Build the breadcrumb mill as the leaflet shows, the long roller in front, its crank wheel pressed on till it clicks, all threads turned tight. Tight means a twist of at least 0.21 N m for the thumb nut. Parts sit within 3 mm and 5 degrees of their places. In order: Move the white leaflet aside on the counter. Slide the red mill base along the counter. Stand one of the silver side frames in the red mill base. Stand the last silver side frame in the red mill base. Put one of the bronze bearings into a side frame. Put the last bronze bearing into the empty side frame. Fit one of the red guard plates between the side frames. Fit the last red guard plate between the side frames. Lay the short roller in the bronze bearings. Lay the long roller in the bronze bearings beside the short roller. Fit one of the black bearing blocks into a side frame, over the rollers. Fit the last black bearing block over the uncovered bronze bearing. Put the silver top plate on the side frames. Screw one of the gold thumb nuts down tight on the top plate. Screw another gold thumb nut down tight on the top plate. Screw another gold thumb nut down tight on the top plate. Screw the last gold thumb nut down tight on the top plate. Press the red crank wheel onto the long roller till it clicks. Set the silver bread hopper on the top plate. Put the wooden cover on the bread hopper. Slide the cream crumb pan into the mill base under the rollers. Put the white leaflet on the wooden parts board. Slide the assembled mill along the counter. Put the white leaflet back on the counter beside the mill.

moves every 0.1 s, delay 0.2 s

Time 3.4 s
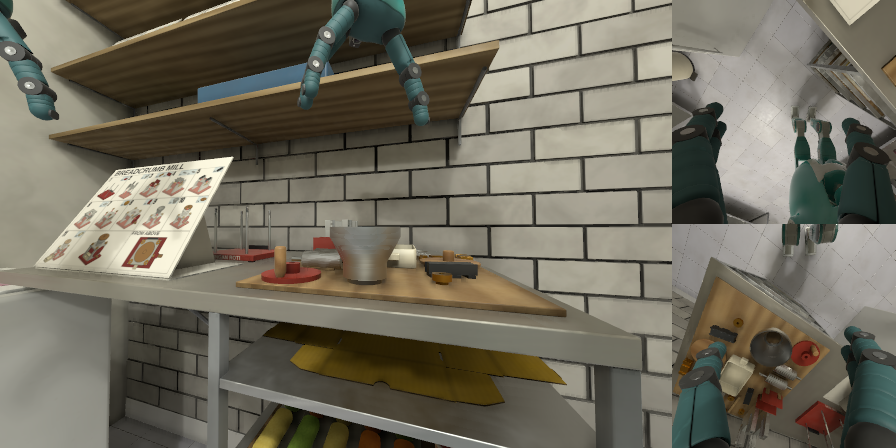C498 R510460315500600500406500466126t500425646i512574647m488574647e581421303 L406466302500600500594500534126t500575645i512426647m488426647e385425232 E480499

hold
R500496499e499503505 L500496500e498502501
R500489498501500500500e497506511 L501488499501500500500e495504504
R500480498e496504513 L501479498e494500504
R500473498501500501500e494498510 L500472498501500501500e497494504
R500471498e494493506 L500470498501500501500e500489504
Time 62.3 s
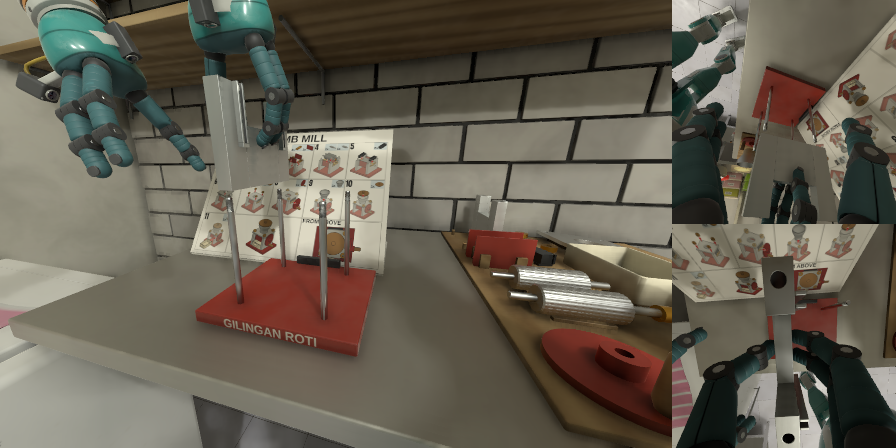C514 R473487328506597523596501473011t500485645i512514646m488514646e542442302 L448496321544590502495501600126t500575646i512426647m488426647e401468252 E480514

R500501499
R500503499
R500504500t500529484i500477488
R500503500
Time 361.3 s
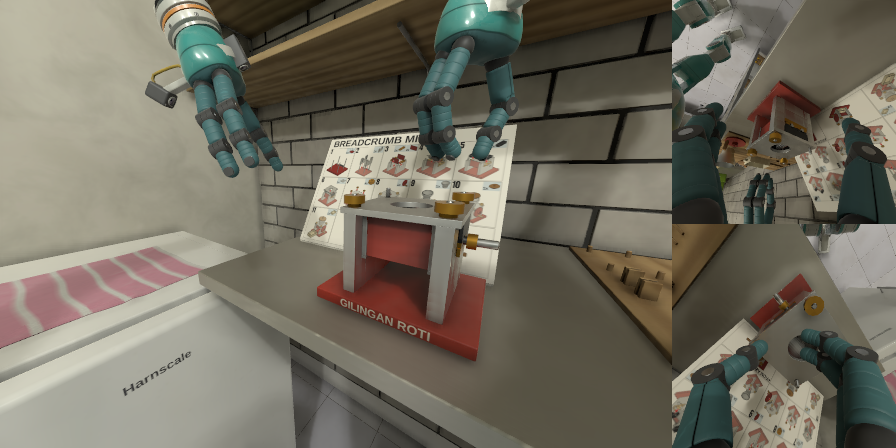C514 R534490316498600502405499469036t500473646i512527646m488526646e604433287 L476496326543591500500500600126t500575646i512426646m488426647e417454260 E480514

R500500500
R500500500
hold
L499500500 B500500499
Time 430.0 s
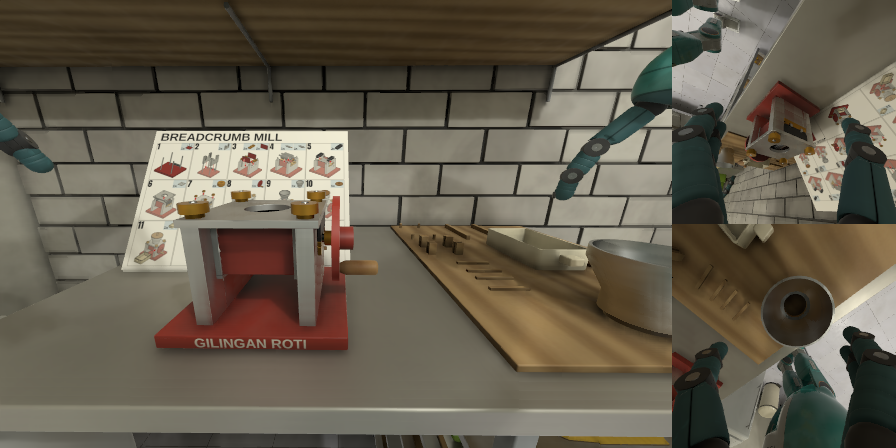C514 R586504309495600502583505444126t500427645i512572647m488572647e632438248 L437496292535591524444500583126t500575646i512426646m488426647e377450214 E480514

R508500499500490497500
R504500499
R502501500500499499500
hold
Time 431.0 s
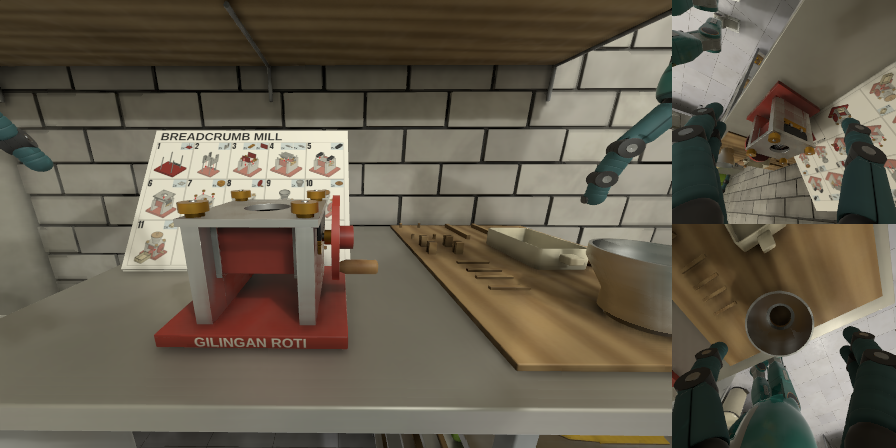C514 R591504308501600502591500459126t500427645i512572647m488572647e633438247 L437495292535591524443500583126t500575646i512426646m488426647e377450215 E480514

R497524502500499501500
R498526501
R499524500
R499521500
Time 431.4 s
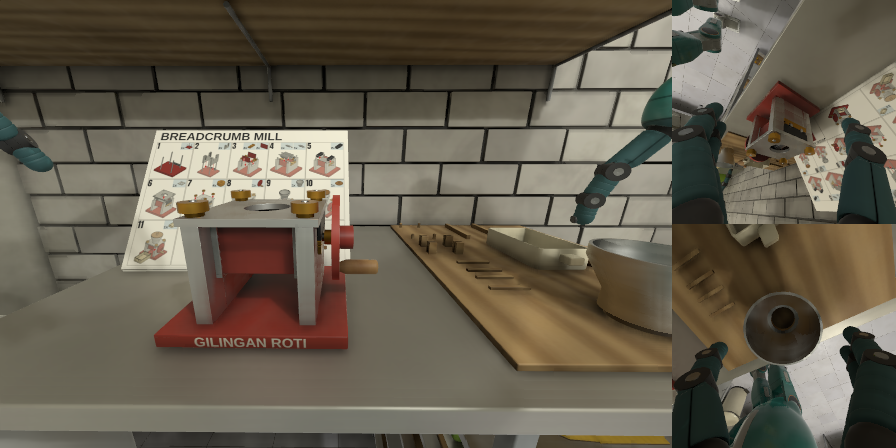C514 R589513309500600502592501460126t500427645i512572647m488572647e633439249 L437496292535591524444500583126t500575646i512426646m488426647e377450215 E480514

R500516500500500500500
R500512499
R500507500
hold
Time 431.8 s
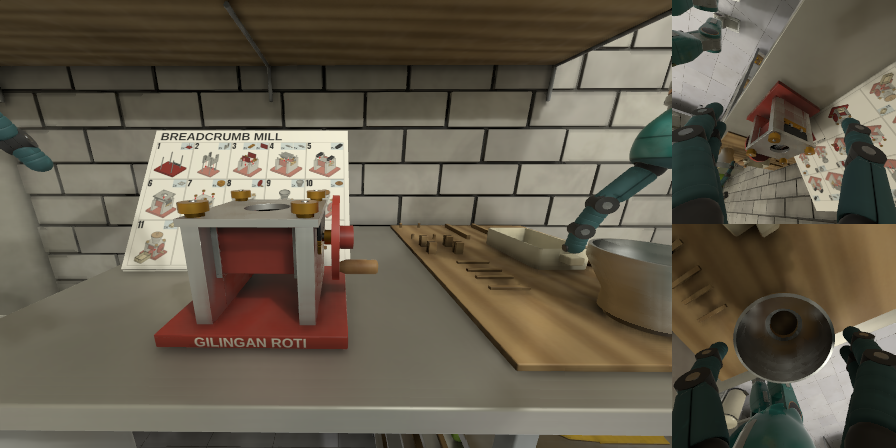C514 R589520309500600501591501460126t500427645i512572647m488572647e633441252 L437495292535591524444500583126t500575646i512426646m488426647e377450215 E480514

R500500500
hold
Rt500505500i500496500m500496500
Ri500495500m500495500
Rt500505500m500495500
Rt500503500i500496500m500495500
Rt500503500i500496500m500495500
Rt500503500i500496500m500495500
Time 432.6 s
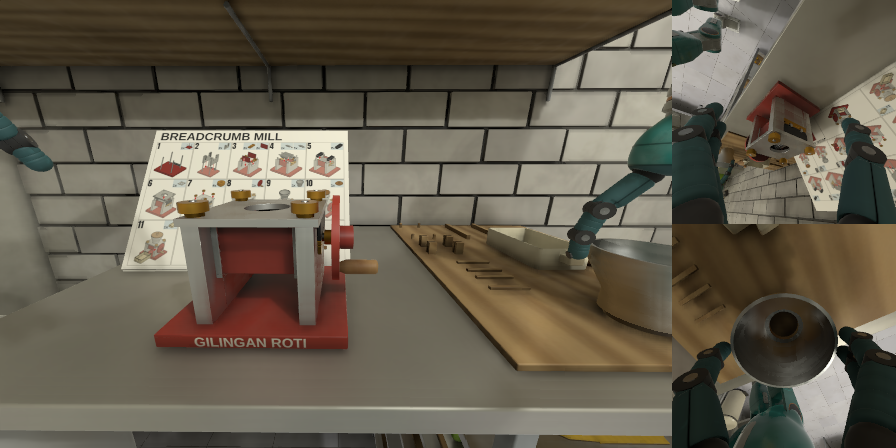C514 R589521309500600502592501460111t500435646i512564647m488562647e633441252 L437495292535591524443500583126t500575646i512426646m488426647e377450215 E480514

Rt500503500i500496500m500496500
Rt500503500i500496500m500496500
Rt500503500i500496500m500496500
Rt500503500i500496500m500500499
Rt500499500i500501500m500499500
Rt500506502i500496501m500495501
Rt500514502i500491501m500489502
Rt500518502i500486502m500486502
R500499500i500487501
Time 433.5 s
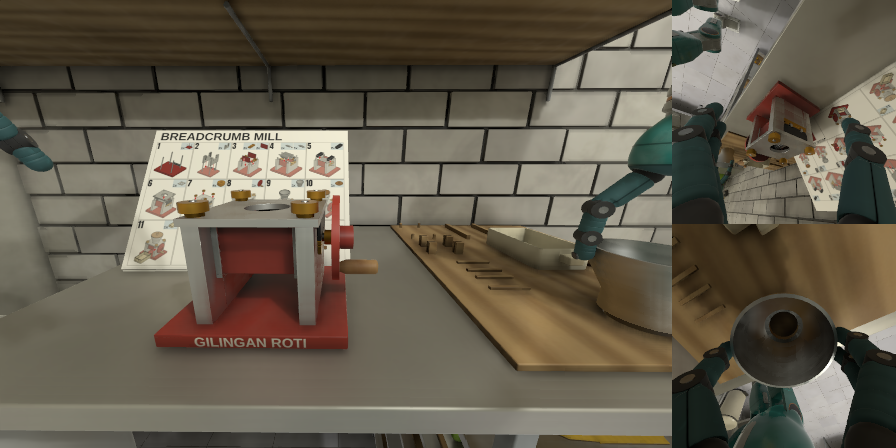C514 R589521309500600502592501460103t500439646i512559647m488559647e633441252 L437495292535591524444500583126t500575646i512426646m488426647e377450215 E480514

R499491500t500518501i500486501m500484501
R497482501m500485501
R487476502
R475475503500501500500
R464474505
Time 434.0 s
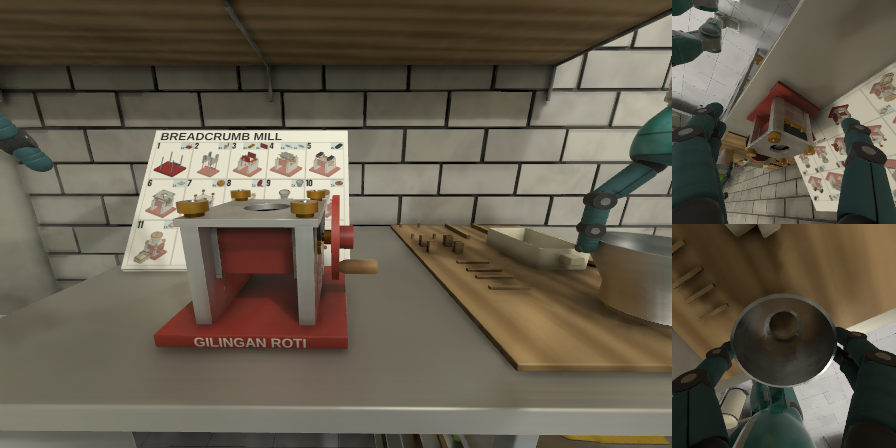C514 R587514309500600502591501460102t500439646i512559647m488558647e633441252 L437495292535591524444500583126t500575646i512426646m488426647e377450215 E480514

R457473506500501499500
R452473507500501499500
R452473507500502500500
R452472506500502500500e470520551
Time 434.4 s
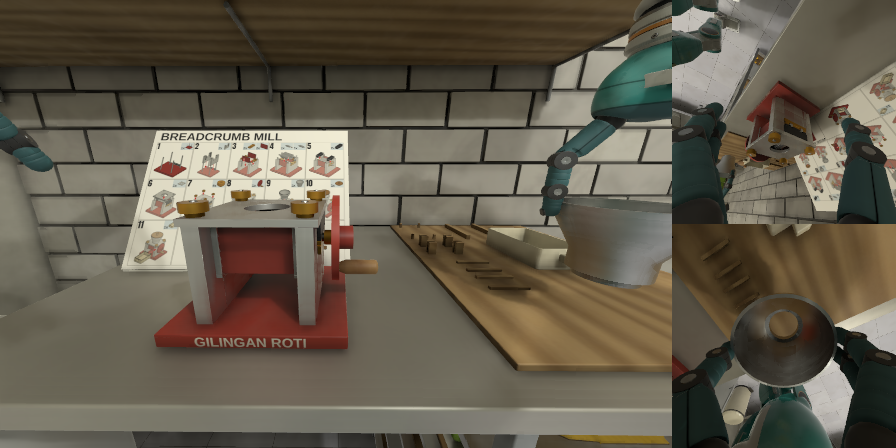C514 R572504311500600502591500458102t500439646i512559647m488558647e630451268 L437496292535591524443500583126t500575646i512426646m488426647e377450215 E480514

R451472506e463511548
R451473505500501500500e459500542
R451474505500502500500e458486533
R451475506500502500500e457476526
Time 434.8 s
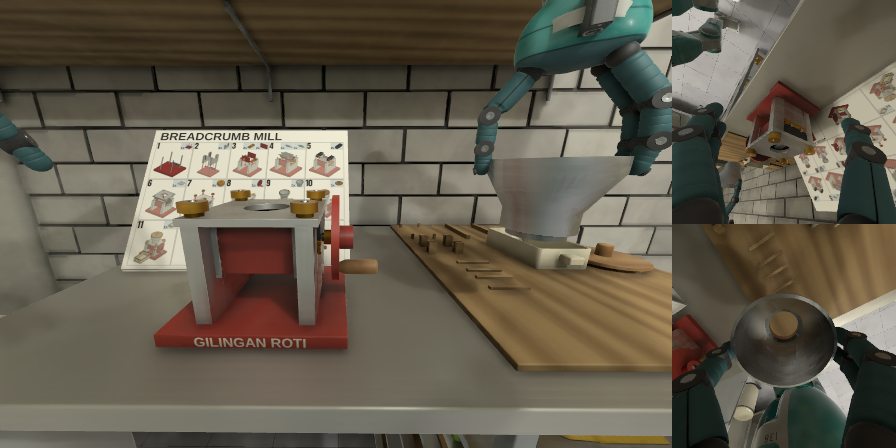C514 R549491314500600501590501456102t500439646i512559647m488558647e615456288 L437496292535591524443500583126t500575646i512426646m488426647e377450214 E480514

R451475506501502500500e457471519
R449478506501502500500e455471516
R448480505501502500500e453472512
R448484506e452477510
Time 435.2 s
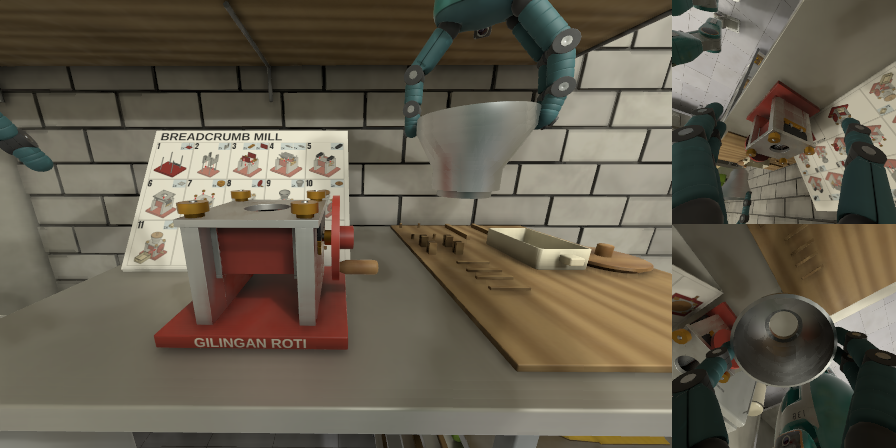C514 R527481316500600501588501453102t500439646i512559647m488558647e595445298 L437495292535591524444500583126t500575646i512426646m488426647e377450214 E480514

R447486506501502501500e450484509
R446496506e448493510
R446502506501502500500
R449509506
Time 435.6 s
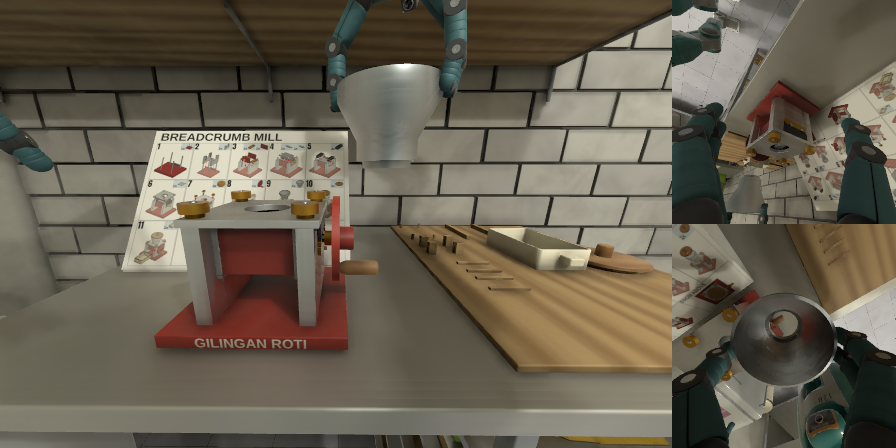C514 R507476318500600501587500451102t500439646i512559647m488558647e573438302 L437496292535591524443500583126t500575646i512426646m488426647e377450215 E480514

R454513504501501501500
R462515503
R470514503
R480512503
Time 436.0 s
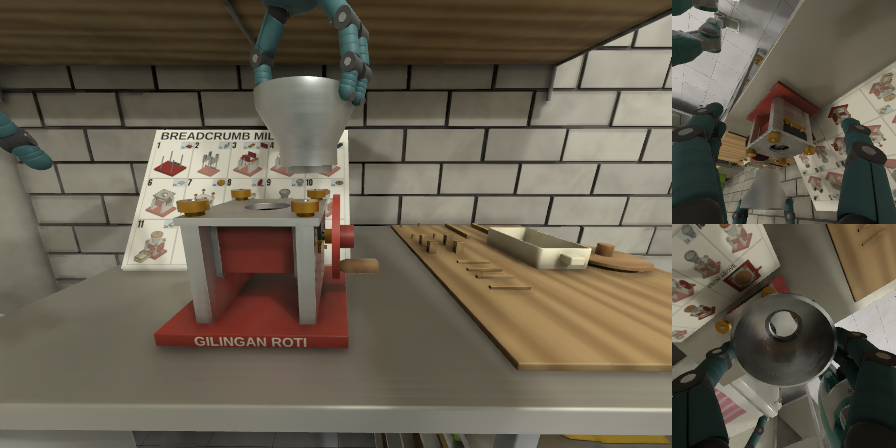C514 R486480321500600501586500449102t500439646i512559647m488558647e554440304 L437495292535591524443500583126t500575646i512426646m488426647e377449215 E480514

R488511502
R495506500
hold
hold
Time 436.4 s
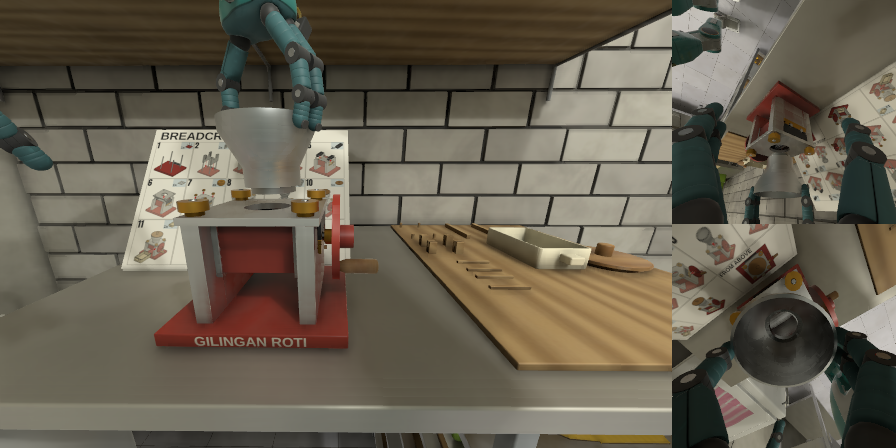C514 R478485322500600501586501449102t500439646i512559647m488558647e549442304 L437495292535591524443500583126t500575646i512426646m488426647e377449215 E480514

hold
hold
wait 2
R500501499500501500500
R499502498499501501500
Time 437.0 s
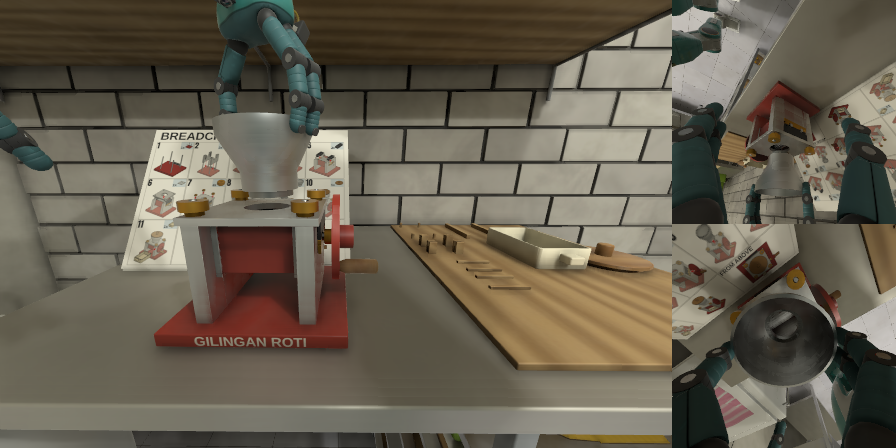C514 R478485322500600501586501449102t500439646i512559647m488558647e549442304 L437495292535591524443500583126t500575646i512426646m488426647e377449215 E480514

R499503497498501502500
R499503497498501502500
R500504498
R500505499
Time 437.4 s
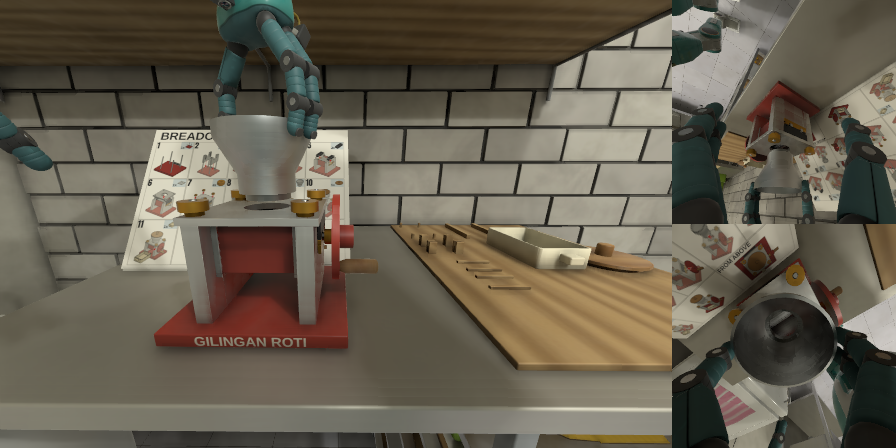C514 R478486321498600499585502448102t500439646i512559647m488558647e550443304 L437495292535591524444500583126t500575646i512426646m488426647e377449215 E480514

R500505500
R500505500
R500505500
R500505500
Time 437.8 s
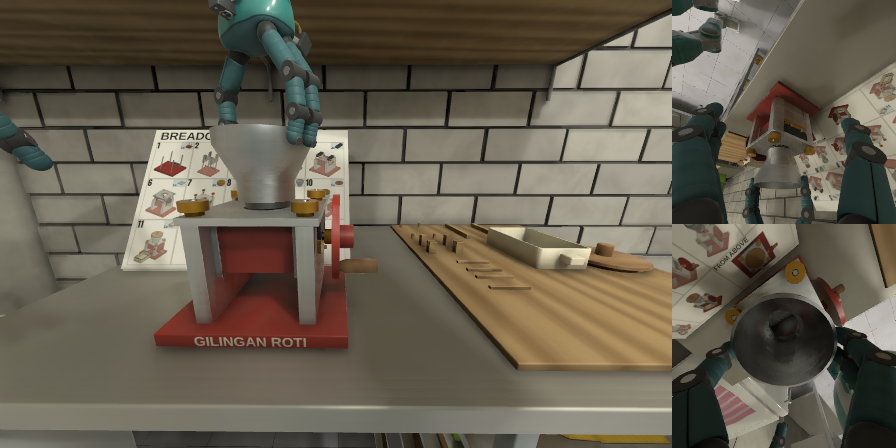C514 R478488320497600499585502448102t500439646i512559647m488558647e550444305 L437495292535591524443500583126t500575646i512426646m488426647e377449215 E480514

R500500500
R500499501
hold
hold
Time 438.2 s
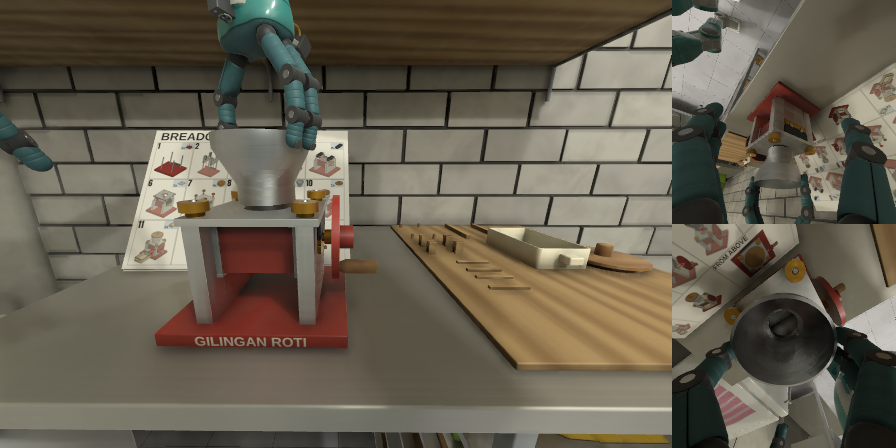C514 R477488320497600499585502448102t500439646i512559647m488558647e550444305 L437495292535591524444500583126t500575646i512426646m488426647e377450215 E480514

hold
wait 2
R501499501499499500500
R501498501498499501500
R501498501498499501500
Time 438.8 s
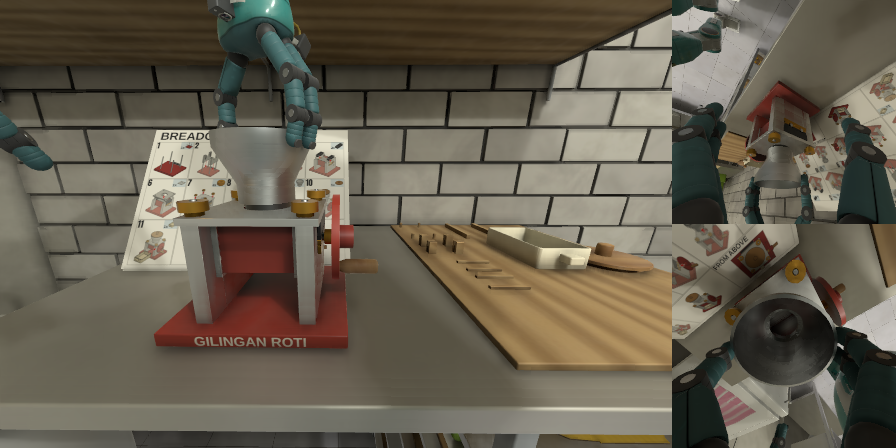C514 R478488320497600499585502448102t500439646i512559647m488558647e550444305 L437495292535591524444500583126t500575646i512426646m488426647e377449215 E480514

hold
R500501500
R500503499
R500504500
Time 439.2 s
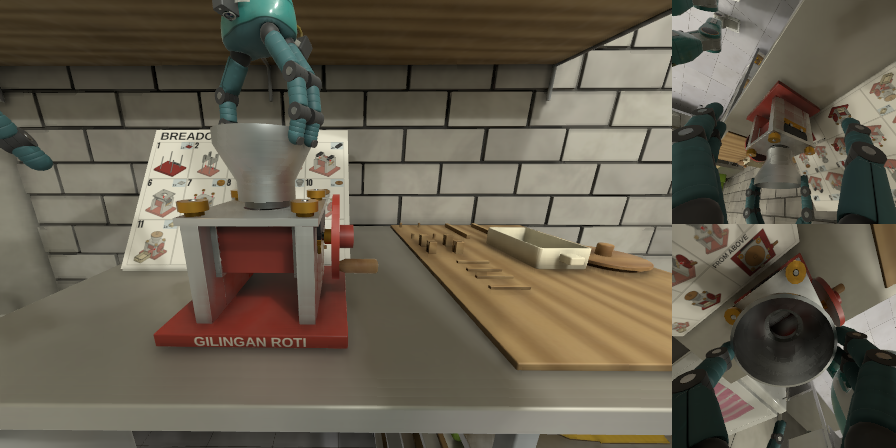C514 R478488321497600497586501449102t500439646i512559647m488558647e550444305 L437495292535591524444500583126t500575646i512426646m488426647e377449215 E480514

R500504500
R500504500
R500504500
R500502500
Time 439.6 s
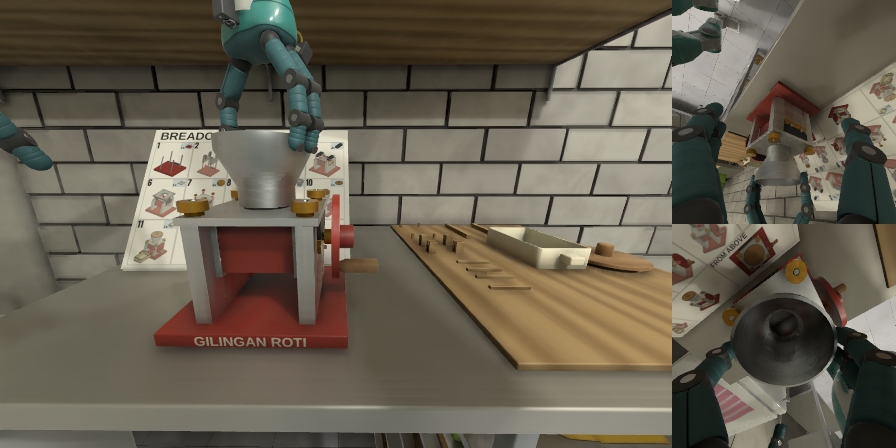C514 R478490321497600497586501449102t500439646i512559647m488558647e551445305 L437495292535591524443500583126t500575646i512426646m488426647e377449215 E480514

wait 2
R500502500t500511501i500491501m500490501
R500501500t500503500i500498500m500498500
Rt500499500i500501500m500501500
Rt500498500i500503500m500503500
Rt500497500i500504500m500503500
Rt500495500i500505500m500505500 L500499500
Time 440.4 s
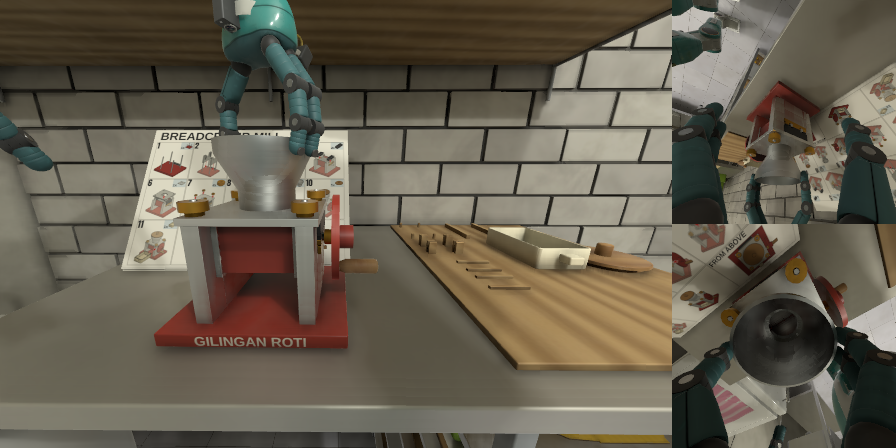C514 R478491321497600497586501449107t500436645i512561647m488561647e551446305 L437495292535591524444500583126t500575646i512426646m488426647e377450215 E480514

Rt500493500i500507500m500508500
Ri500506500
hold
hold
hold
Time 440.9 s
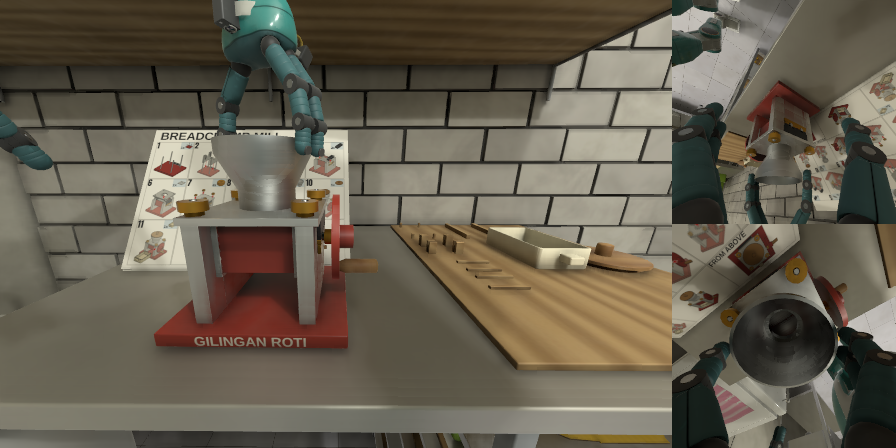C514 R478491320497600497586501449123t500429645i512569647m488569647e551446305 L437495292535591524444500583126t500575646i512426646m488426647e377449215 E480514

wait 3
R500499500
R500492500
R500484500
R500477500
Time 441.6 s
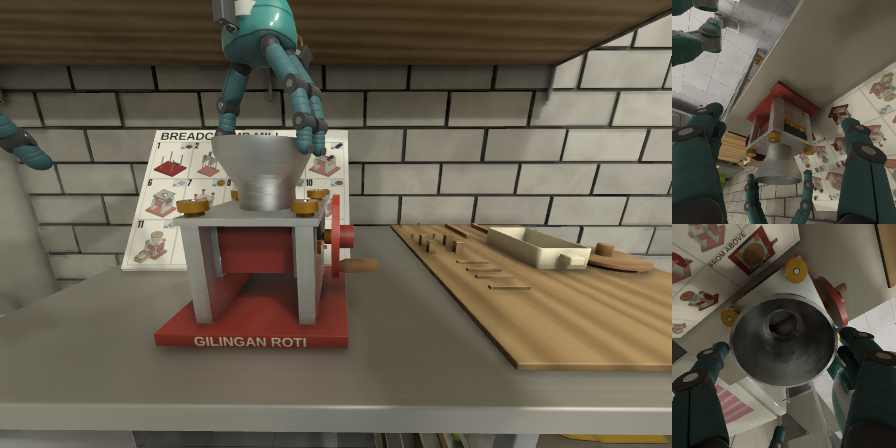C514 R478488320496600497586502449123t500429645i512569647m488569647e551445305 L437495292535591524443500583126t500575646i512426646m488426647e377449215 E480514

R500473500
R500473500
R500479500
R500489500
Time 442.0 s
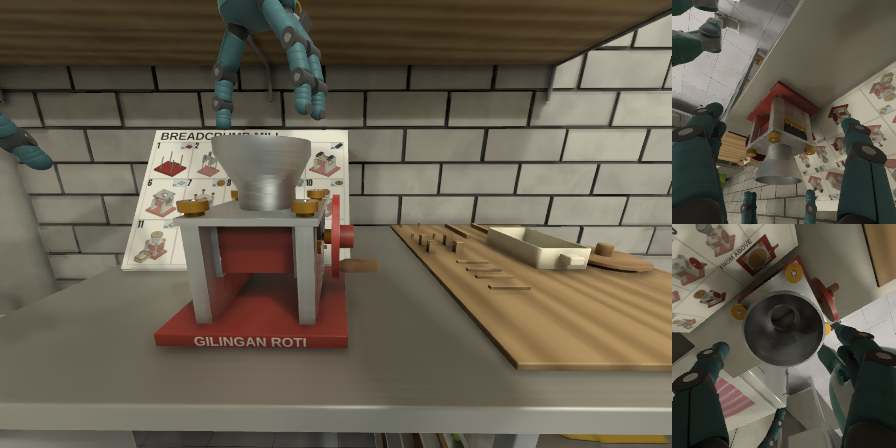C514 R478477320496600497586502449123t500429645i512569647m488569647e549440303 L437495292535591524443500583126t500575646i512426646m488426647e377449215 E480514

hold
hold
R510502502t500503500i500499500m500498500
R521504505t500511500i500490500m500490500
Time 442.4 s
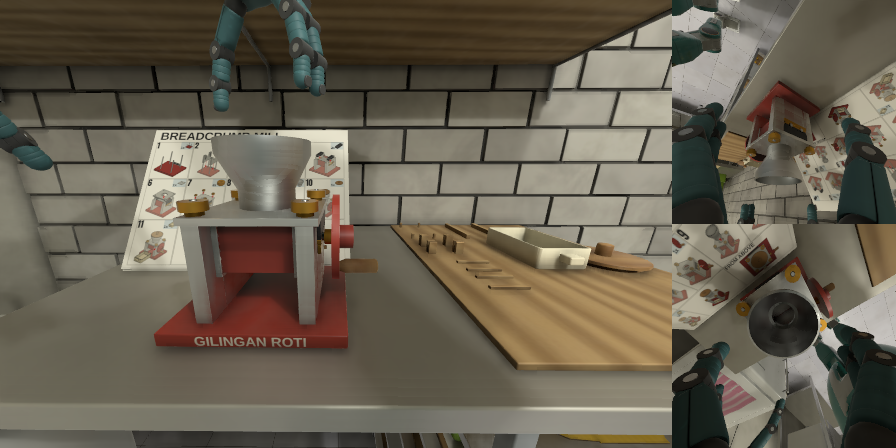C514 R478476320497600497586501449123t500429645i512569647m488569647e548439302 L437495292535591524443500583126t500575646i512426646m488426647e377449215 E480514

R533508507t500513500i500488500m500488500
R541511509499499500500t500510500i500489500m500489500
R550513511t500506500i500489500m500489500
R555515511499499500500t500504500i500489500m500488500
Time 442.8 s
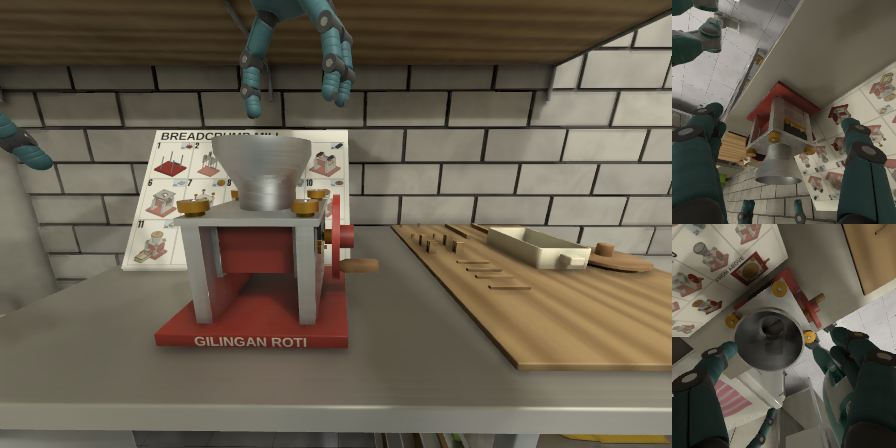C514 R491479323496600497586502449100t500441646i512558647m488558647e561441304 L437495292535590524444500583126t500575646i512426646m488426647e377449215 E480514

R558516511499499500500t500504500i500489500m500489500
R558515512500498500500t500506500i500489500m500489500
R557515512500498500500t500508500i500489500m500488500
R557515511t500509500i500489500m500488500e546506484
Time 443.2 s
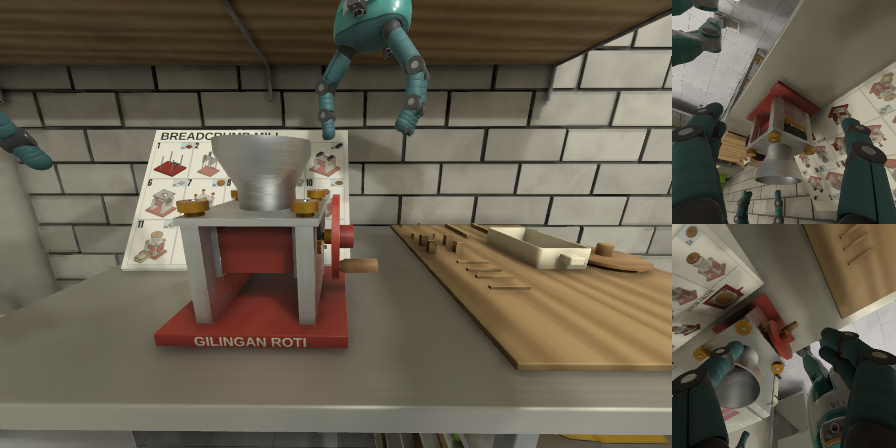C514 R518486329496600497587502451079t500448646i512544647m488543647e584446303 L437495292535590524444500583126t500575646i512426646m488426647e377449215 E480514

R558516512499499500500t500509500i500488500m500488500e543504481
R558515512499498500500t500509500i500489500m500494500
R557515512t500509500i500495500m500495500
R557516512500498499500t500511500i500496500m500496500
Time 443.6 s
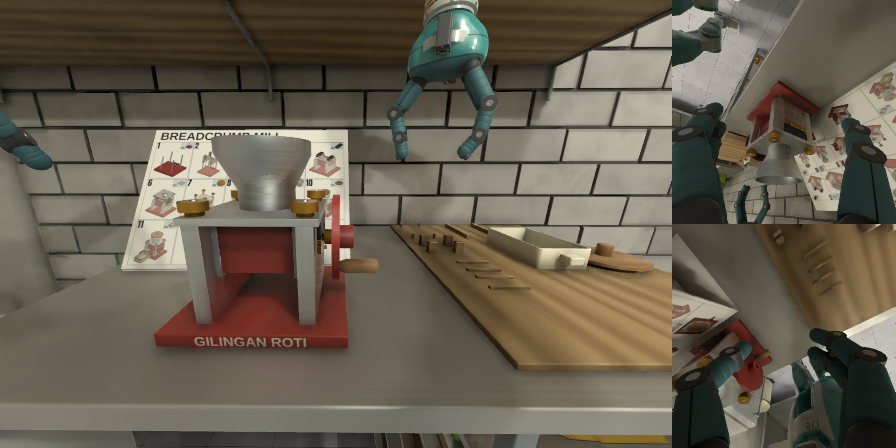C514 R543493334496600497588502453056t500458646i512531647m488532647e603449295 L437495292535590524444500583126t500575646i512426646m488426647e377449215 E480514

R557515511500498500500t500508500i500499500m500499500
R558515511500498500500t500504499i500494499m500495499
R557515512t500503500i500498500m500498500
R557516512500499500500t500505499i500496499m500496499
